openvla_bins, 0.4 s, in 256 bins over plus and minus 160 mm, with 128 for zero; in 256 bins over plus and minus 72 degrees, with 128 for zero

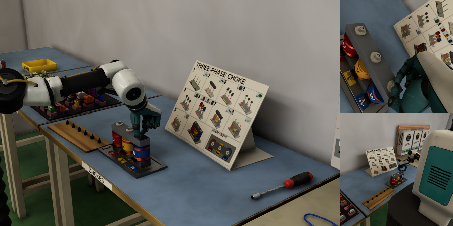R -84 73 1391, 1 94 35, 39 -33 86, 0, tips 18 34 107, 19 55 107, 6 45 65, -10 42 57, -22 42 52. Base. Camera 663, -1 -94 -35

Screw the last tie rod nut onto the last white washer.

128 129 125 129 185 150 1 128 128 128 128 128 128 128 128 128 128 128 128 128 128 128 128 128 128
